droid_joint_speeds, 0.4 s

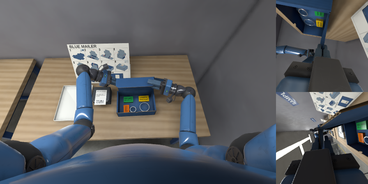R joints 13 -1 94 88 -82 7, 503 -84 241, 36 93 -3, -7 0 -100, 19. L joints 8 18 81 56 -103 92, 541 99 186, -1 -82 -57, 100 -2 1, 8. Torso joints 819. Base. Head -2 61. Camera 96 -2 876, 48 -2 -88, -3 -100 0

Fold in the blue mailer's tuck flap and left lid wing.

[0.08, 0.01, 0.00, -0.01, -0.08, 0.05, 0.73, 0.00, 0.00, 0.00, 0.00, 0.00, 0.00, 1.00, 0.000, 0.000, 0.000, 0.000, 0.00, 0.00]
